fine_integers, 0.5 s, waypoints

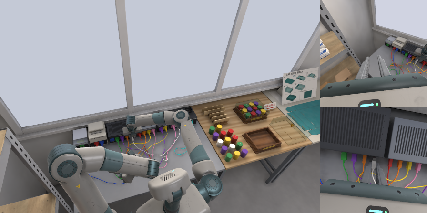R 733 -84 46, 20 -4 -98, -18 -98 0, 15. L 366 155 403, 64 51 -57, 62 -79 0, 30. Base. Camera -183 212 1348, 61 -35 -71, -47 -88 3
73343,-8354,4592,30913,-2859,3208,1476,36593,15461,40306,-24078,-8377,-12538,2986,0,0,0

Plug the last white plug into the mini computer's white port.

75814,-8826,4674,30861,-2976,3317,0,36534,15465,40321,-24079,-8383,-12549,2986,-41,-1,-3
